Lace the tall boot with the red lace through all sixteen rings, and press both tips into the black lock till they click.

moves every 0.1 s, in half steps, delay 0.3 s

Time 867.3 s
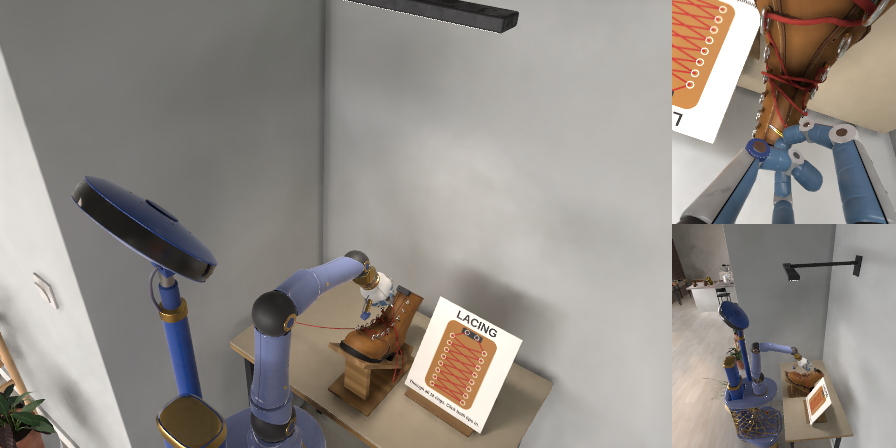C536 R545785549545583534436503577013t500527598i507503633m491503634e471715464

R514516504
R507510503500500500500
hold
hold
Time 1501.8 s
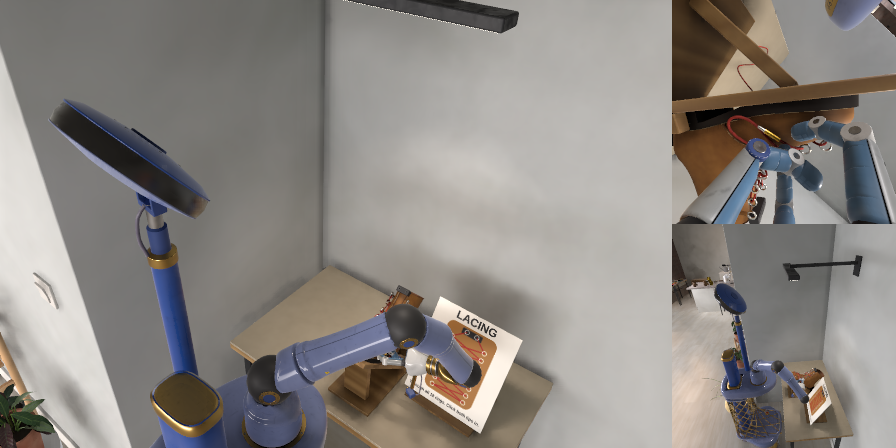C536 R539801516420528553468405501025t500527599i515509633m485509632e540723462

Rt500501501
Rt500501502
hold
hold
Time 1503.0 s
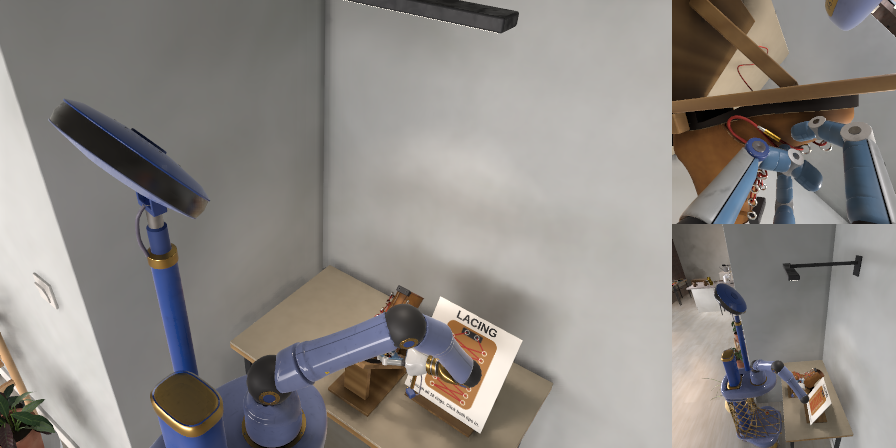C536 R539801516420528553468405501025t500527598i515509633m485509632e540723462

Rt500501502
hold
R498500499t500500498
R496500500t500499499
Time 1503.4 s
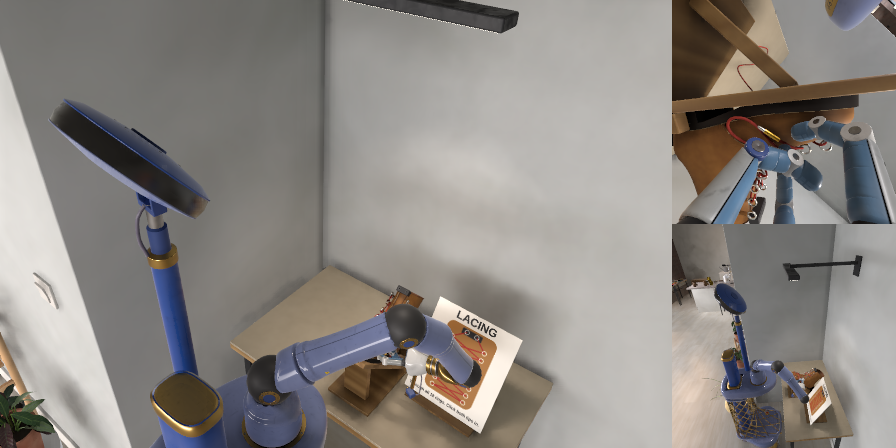C536 R539801516420528553468405501025t500527599i515509633m485509632e540723462

hold
Rt500499499
Rt500500499
Rt500501500
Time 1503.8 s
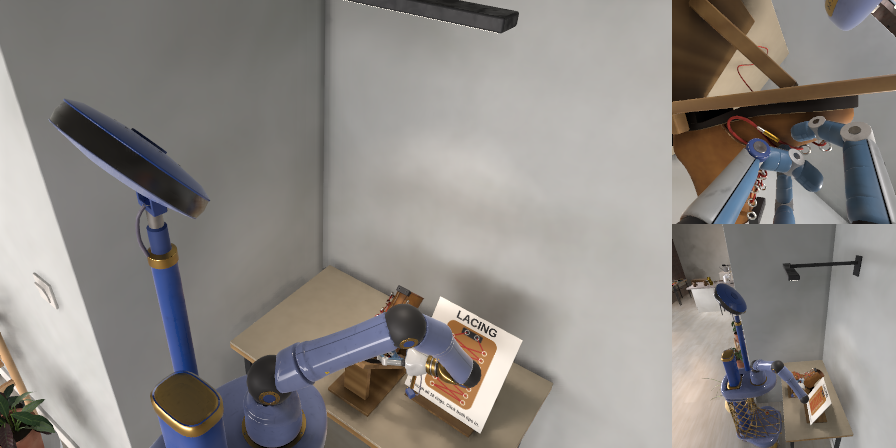C536 R539801516420528553468405501025t500527598i515508632m485509632e540722462

Rt500500501
Rt500500502
Rt500500502
hold
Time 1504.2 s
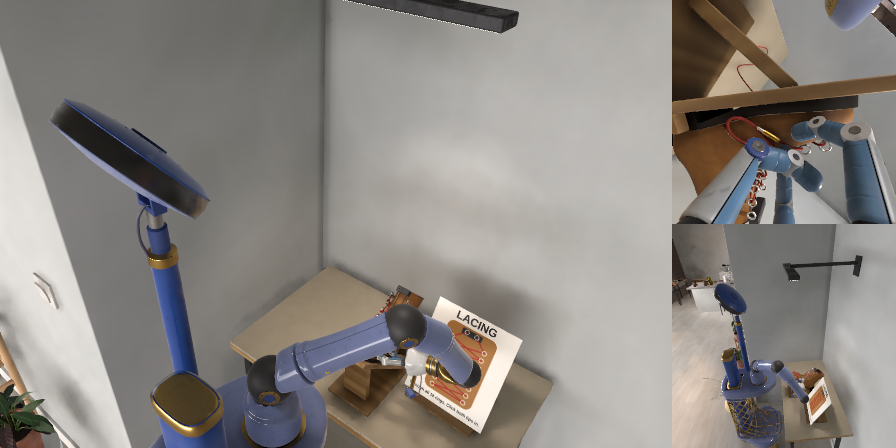C536 R539801516420527553468405500026t500527598i515508632m485509632e540722462

Rt500500498
Rt500499498
hold
Rt500500499
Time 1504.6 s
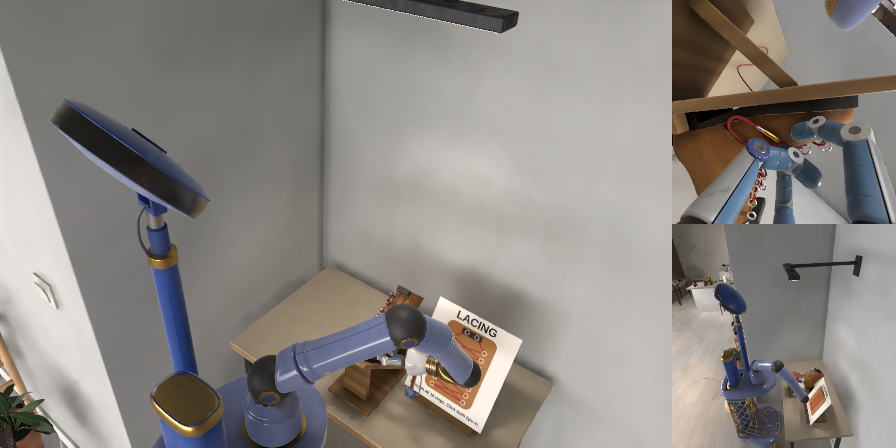C536 R539801516420527553468405500026t500527600i515508632m485509632e540722462

hold
Rt500501500
Rt500500501
Rt500500502
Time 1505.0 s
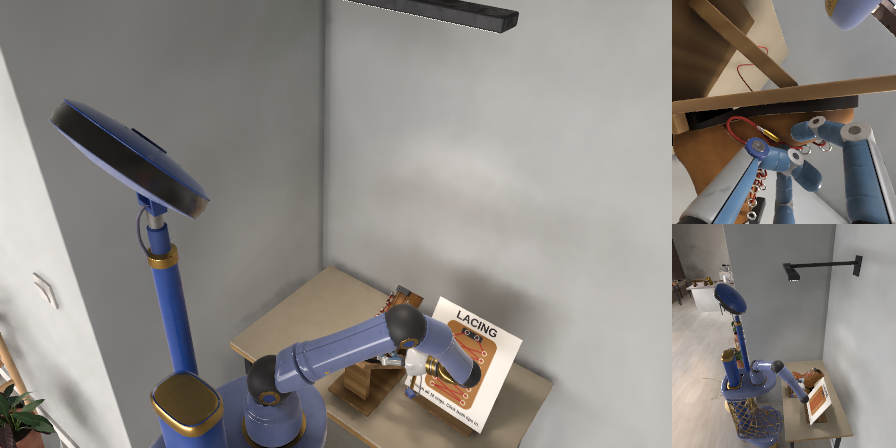C536 R539801516420527553468405500025t500527597i515508632m484509632e540722462

Rt500500502
hold
Rt500500498
Rt500499498
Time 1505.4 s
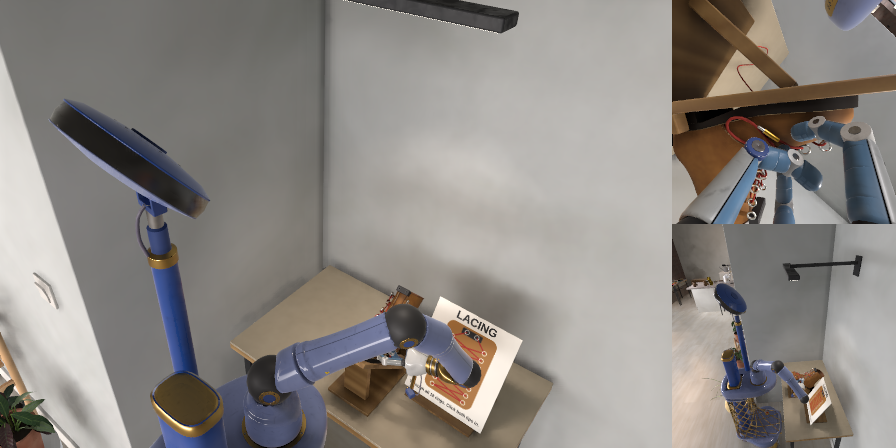C536 R539801516420527553468405500025t500527599i515508632m484509632e540722462

hold
hold
hold
Rt500501500
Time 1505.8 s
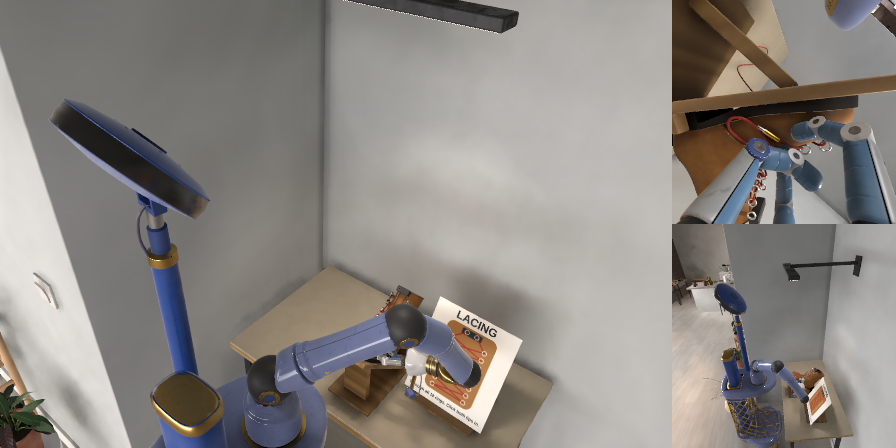C536 R539801516420527553468405500025t500526598i515508632m484509632e540722462

Rt500501501
hold
Rt500501502
hold
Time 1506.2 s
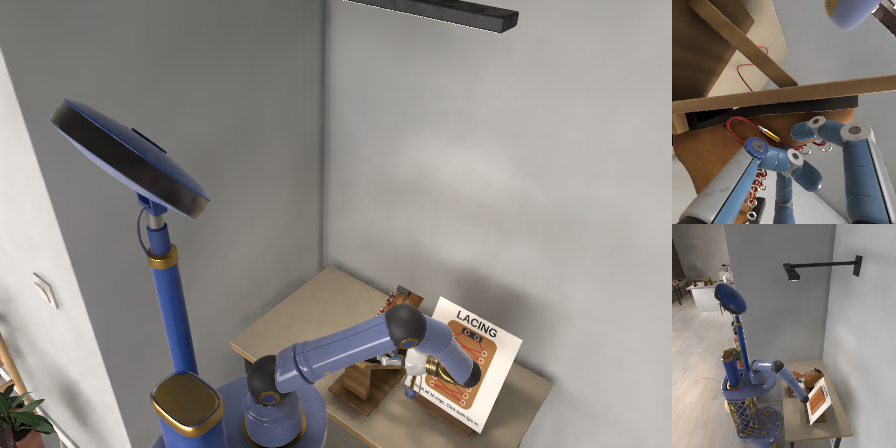C536 R539801516420527553468405500025t500527598i515508632m484509632e540722462

Rt500499498
Rt500499499
Rt500499499
Rt500500499
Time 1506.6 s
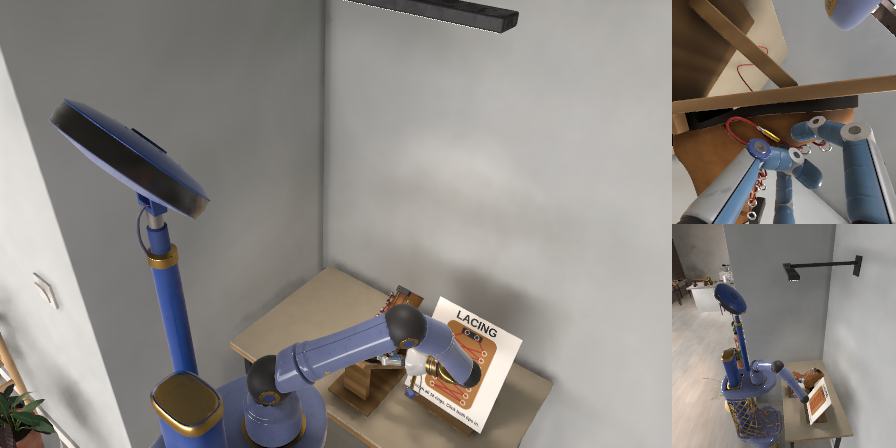C536 R539801516420527553468405500026t500528599i515508632m484509632e540722462

Rt500500499
Rt500501500
Rt500500501
Rt500500502
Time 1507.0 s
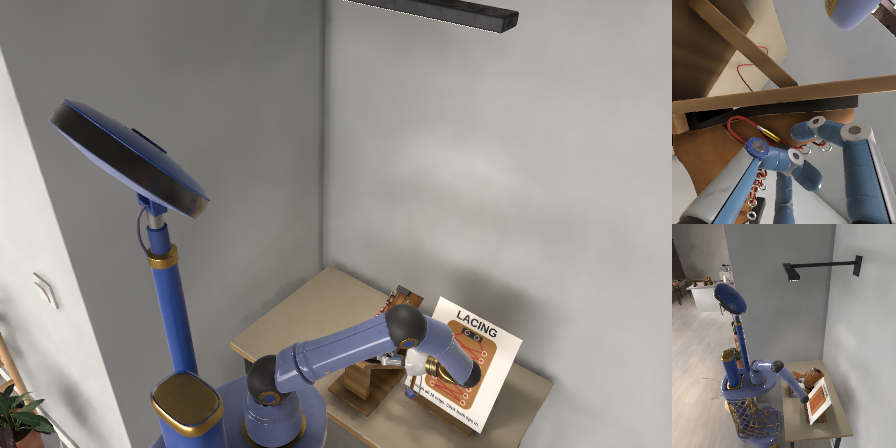C536 R539801516420527553468405500025t500527597i515508632m484509632e540722462

R498500499498502499500t500500502
R503494497487502499500
R509488495477500496500t500500498
R507484499465500495500t500499498
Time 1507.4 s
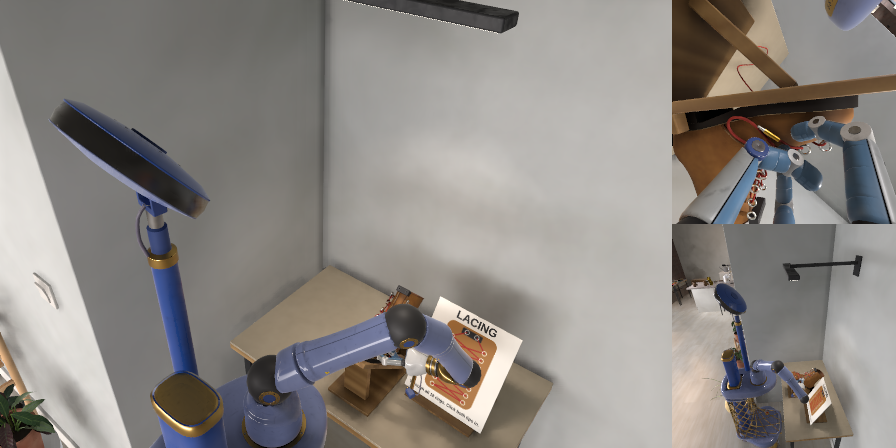C536 R539801516420528554468405501026t500527599i515508632m484509633e540722462

R502482501452502494500
R496480505446502493500t500500499
R495482506446502493500
R497482507449502492500t500501500
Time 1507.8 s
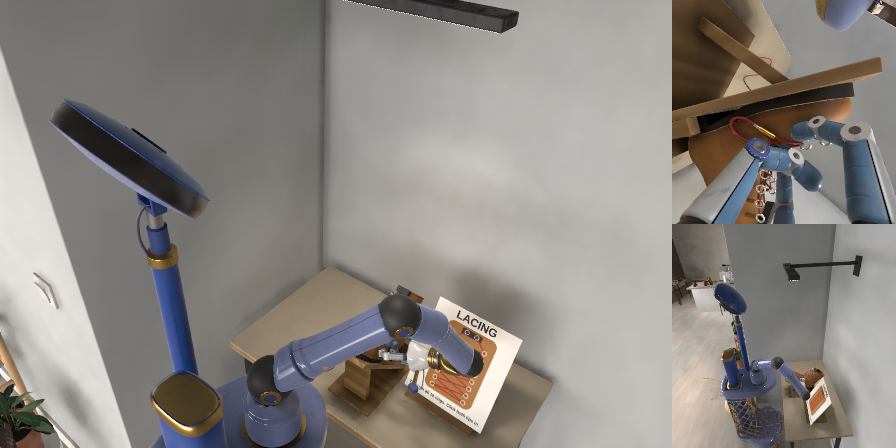C536 R540798515422543546465410525025t500527598i515509633m485509633e535715467

R498482505449500492500t500500501
R498484505452500494500t500500502
R498488505460500495500t500500502
R498492504477500496500
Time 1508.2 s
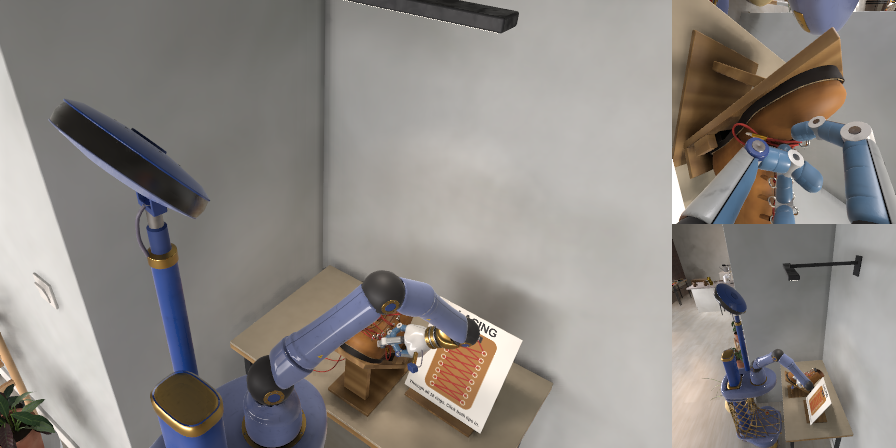C536 R539795516425561527462428558026t500527598i515509633m485509633e527707476

Rt500500498
Rt500499498
hold
hold
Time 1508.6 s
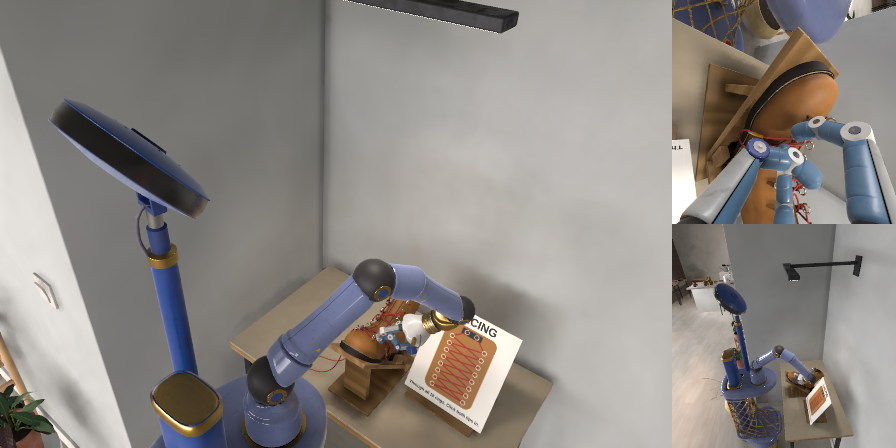C536 R539794516427567515460441570025t500527598i515509633m485509633e524705480

hold
Rt500501501
hold
Rt500501501
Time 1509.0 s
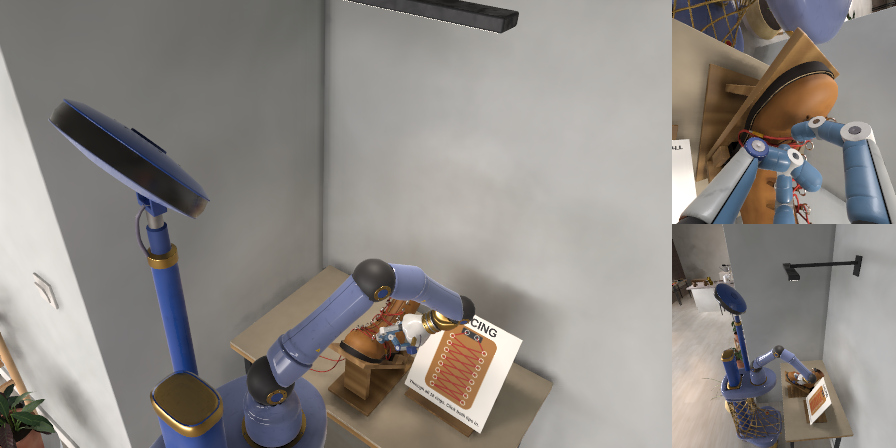C536 R539794517427567515460441570025t500526597i515509633m485509633e524706480

R500502500499500502500t500501502
R500504500498496505500
R500506500495492511500t500499499
R501506503492488514500t500499499
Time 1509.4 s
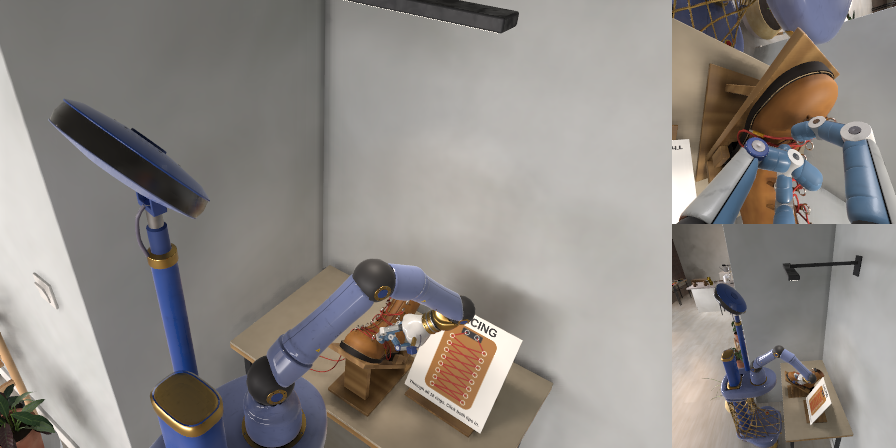C536 R539794516426566515461441570026t500528600i515509633m485509633e524706480

R500508504492488514500t500499499
R498506504495490511500t500500499
R500504500497494507500
hold
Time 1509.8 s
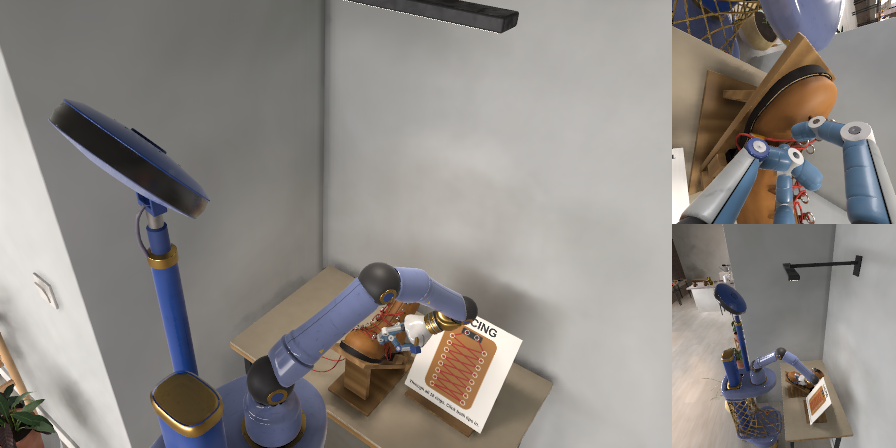C536 R539795517420559505461441570025t500527599i515509633m485509633e528712484

Rt500500501
hold
Rt500501502
hold
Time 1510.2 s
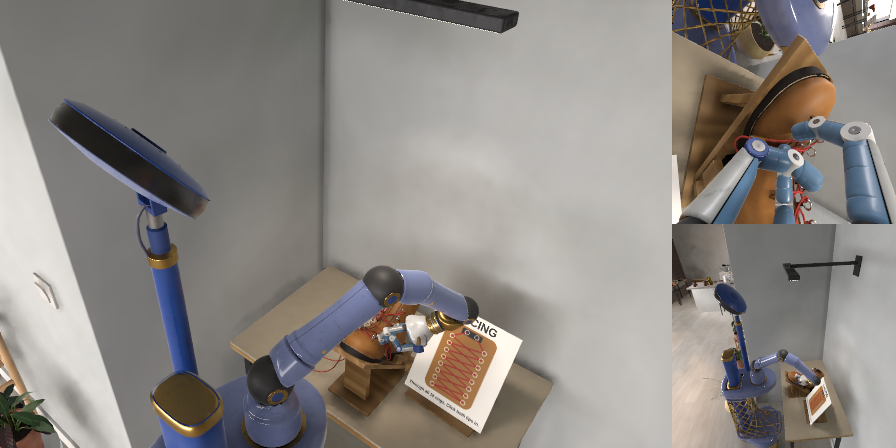C536 R539795517418558503461441570025t500527598i515509633m485509633e530714485

Rt500500498
R497502501t500499499
Rt500499499
R497502501t500499499
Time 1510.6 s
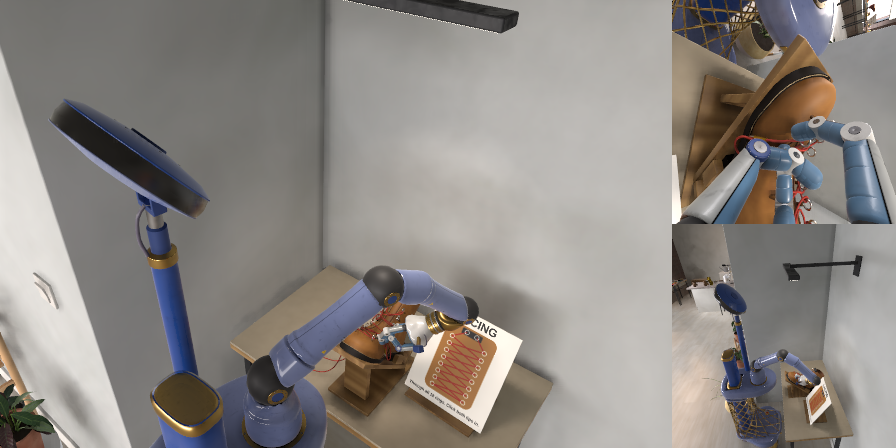C536 R539796517418558503461441570026t500528598i515509633m485509633e530714485

R497502501t500500499
R496502500t500501500
R500500500
Rt500501502
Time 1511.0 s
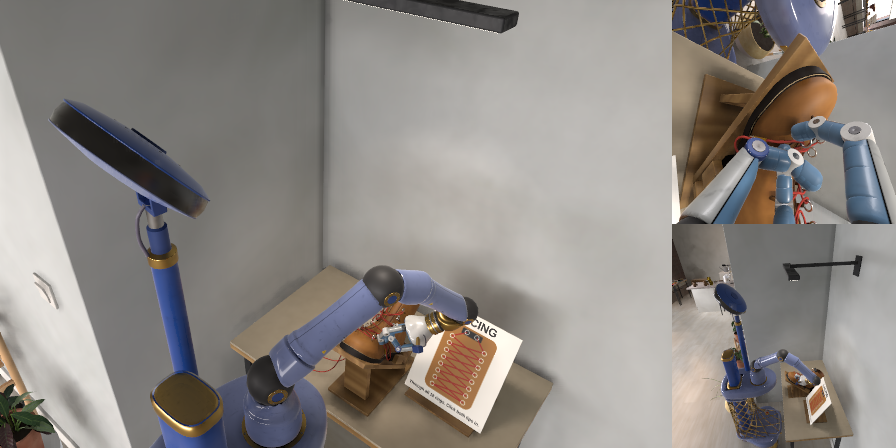C536 R538796517418558503461440570025t500527597i515509633m485509632e530714485

Rt500500502
hold
Rt500499499
hold
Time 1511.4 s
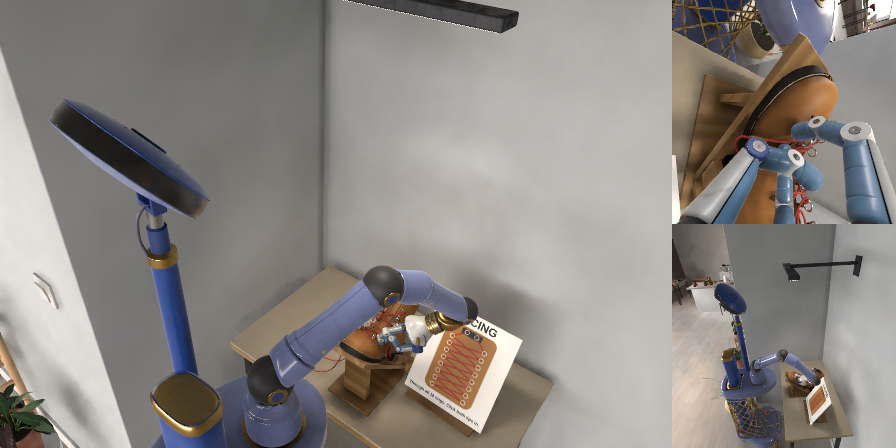C536 R539796517418558503461440570025t500528599i515509633m485509632e530714485

hold
Rt500500499
R498500499
R498500499499498502500
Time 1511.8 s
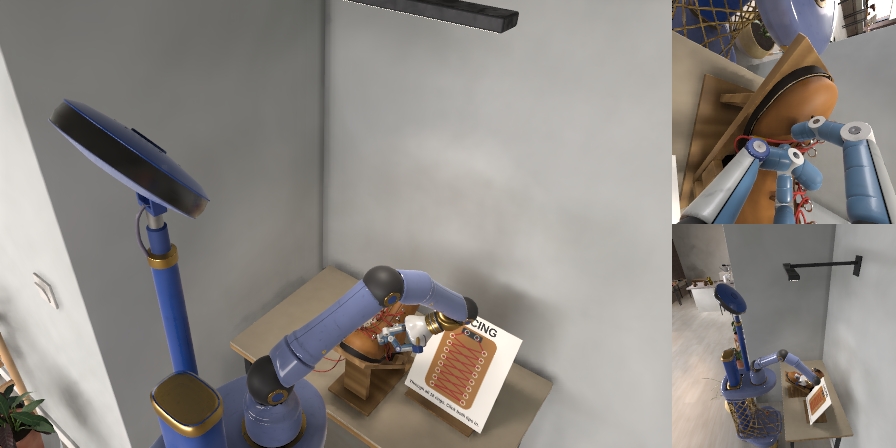C536 R539796517418558503461440570025t500527598i515509633m485509632e530714485

Rt500500501
R497502501
Rt500501502
hold
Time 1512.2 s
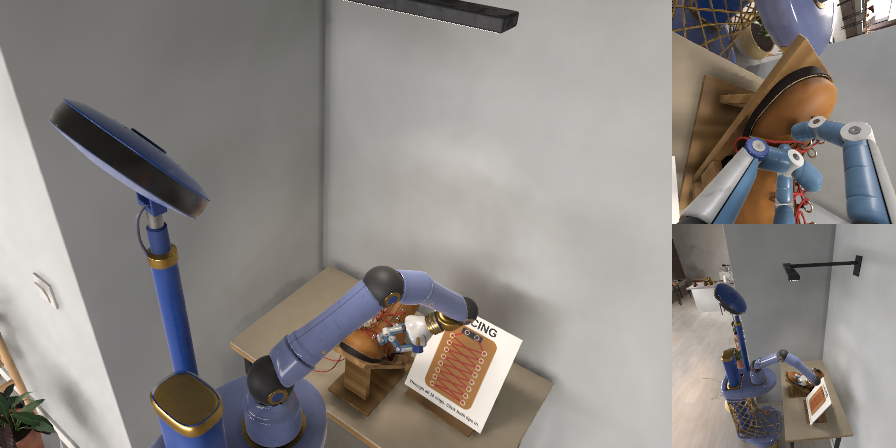C536 R539796517418557502461440570025t500527598i515509633m485509632e530715485

Rt500500498
R498502499504500502500t500499499
R499504497512500503500
R499506497520502505500t500499500
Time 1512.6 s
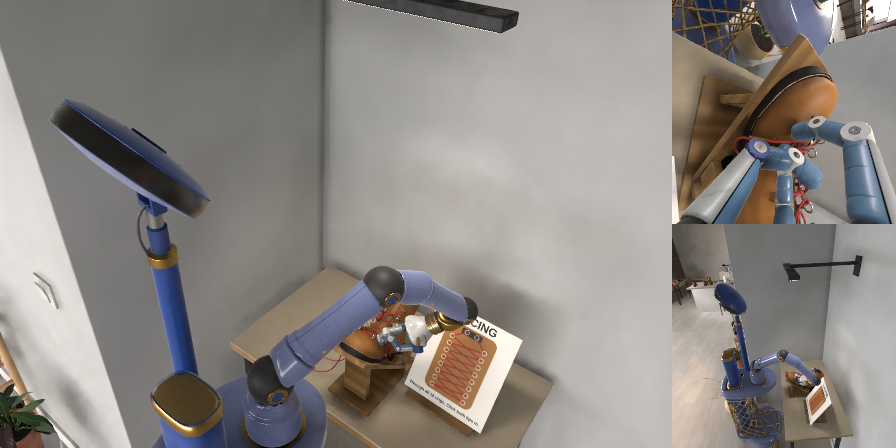C536 R538796517418557503461440570025t500528599i515509633m486509632e530715485

R500508496524504504500
R500508496526504505500
R499510497525502507500t500501501
R499508497522502505500
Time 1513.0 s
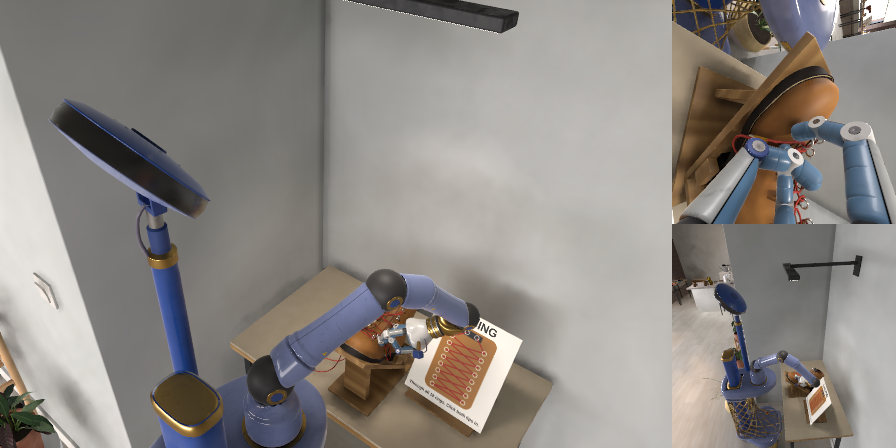C536 R539797517417554511463431562025t500527598i515509633m486510632e532715482

Rt500501502
hold
Rt500499498
Rt500499499
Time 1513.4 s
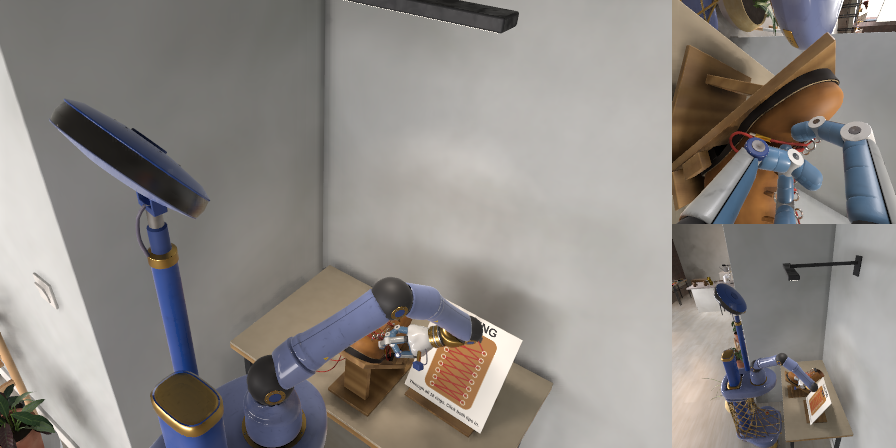C536 R539798516415549520467421552025t500527599i515509633m486510632e534717478

Rt500499499
R498502499504500502500t500500499
R498506499512500503500t500500499
R499510497520502505500
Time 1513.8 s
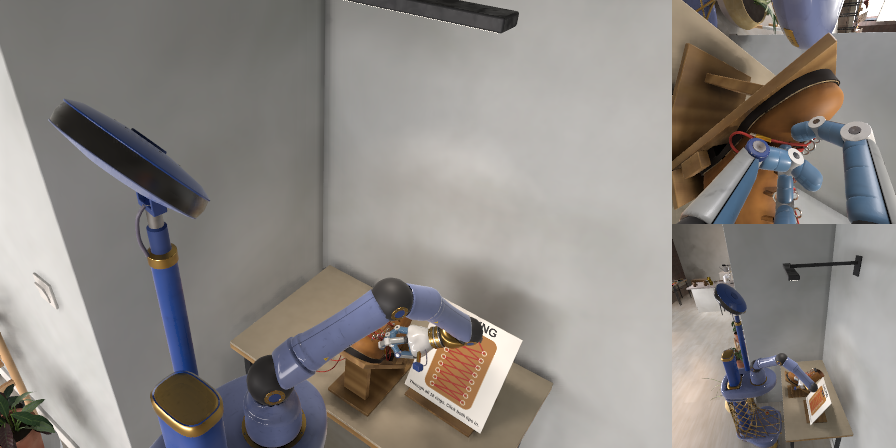C536 R539798516415549520467421551025t500527598i515509633m486510632e534717478

R499510497524504506500t500500501
R496510498525504507500t500501502
R496510498525502507500t500501502
R496510498522502505500
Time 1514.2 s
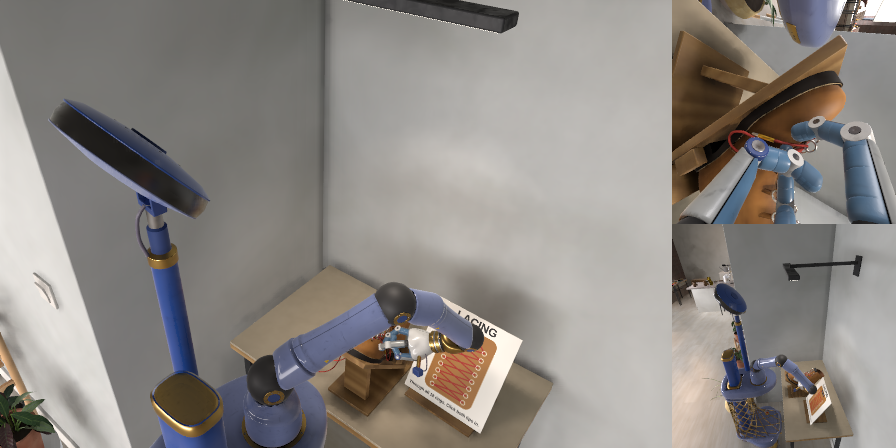C536 R539800516414543527470414541025t500527598i515509633m486510632e537719474

R498508499t500499498
R497504501t500499499
R497502501500500500500t500499499
Rt500500499
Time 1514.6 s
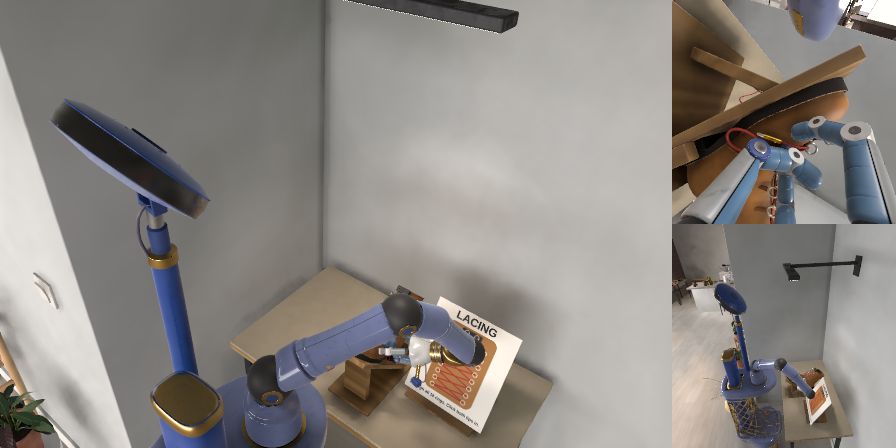C536 R539801516413536534473408529025t500528599i515509633m486511632e540723470

Rt500500499
R497504501501504498500t500501500
R496506498502508496500t500500501
R497506497502510496500t500500502
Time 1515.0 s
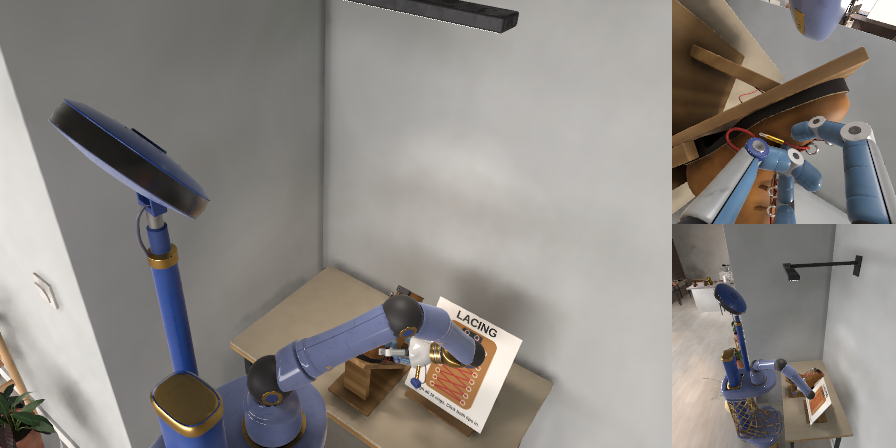C536 R539801516413536534473408528025t500527597i515509633m486510632e540723470

R496506498501508498500t500500502
hold
R497502501t500500498
Rt500499498
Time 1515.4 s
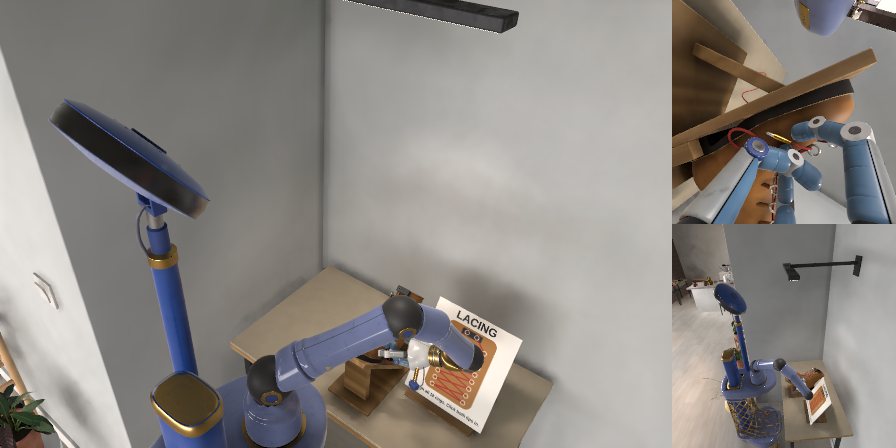C536 R539802516416536541474408528025t500527600i515509632m486510632e539721468

hold
Rt500500499
hold
Rt500501500
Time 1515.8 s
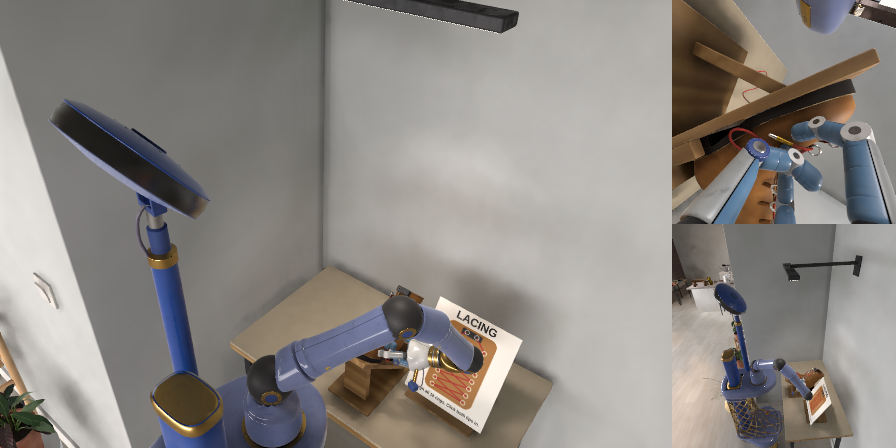C536 R539802516416536541474408528024t500526598i515509632m486510632e539721468

hold
hold
hold
hold
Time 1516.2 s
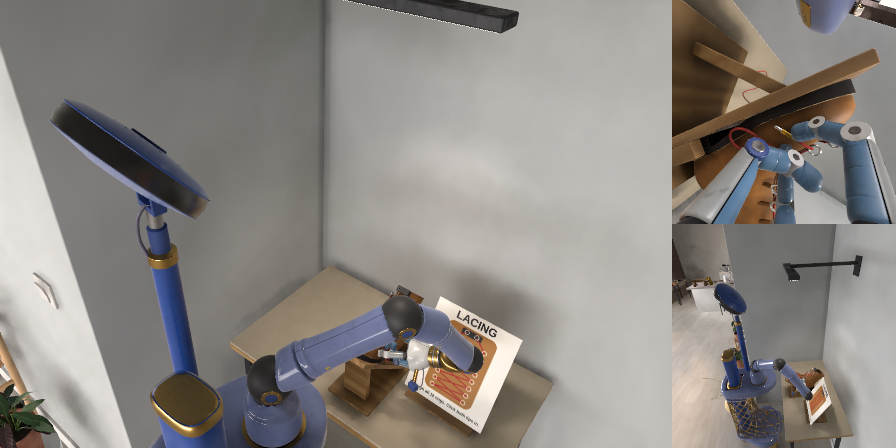C536 R539802516416536541474408528025t500527598i515509632m486510632e539721468

hold
hold
hold
R497500501
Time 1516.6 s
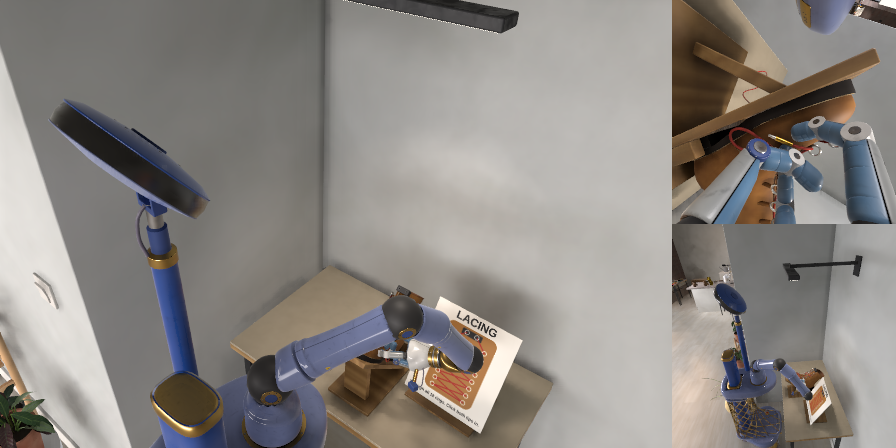C536 R539802516416536541474408528025t500527598i515509632m486510632e539721468

hold
R497498503
Rt500500501
R497498501t500500502
hold
